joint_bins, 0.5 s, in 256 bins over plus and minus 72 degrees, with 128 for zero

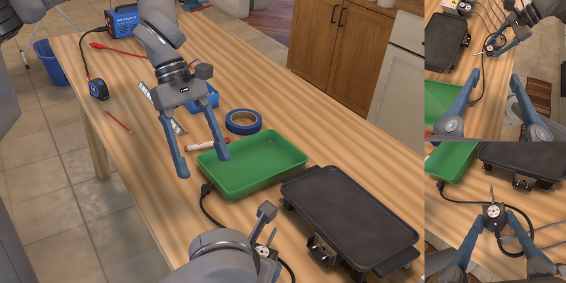R joints 39 30 -41 96 -139 84 -50, 596 -73 63, 27 58 -77, 91 -41 0, 53. L joints 110 44 -115 127 -119 49 25, 489 48 205, 35 -47 -81, -80 -60 0, 76. Camera 530 -527 688, -3 80 -60, 100 4 0

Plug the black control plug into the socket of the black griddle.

123 126 127 139 96 128 173 90 128 128 128 128 128 128 128 156
